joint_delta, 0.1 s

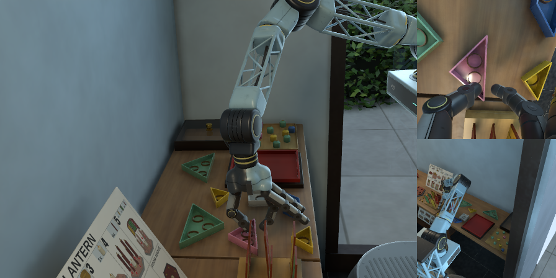R joints -6 68 49 81 -50 59 -113, 687 435 865, -10 0 -100, -99 4 10, 16, tips 0 -21 176, 30 123 159, 0 18 178, -30 125 157. Torso joints 570. Base. Camera 762 1536 1551, 3 -93 -37, -100 0 -6

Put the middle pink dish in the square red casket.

R500501499501499498500500t500500500i500502499m500500500r500500500 B500500500
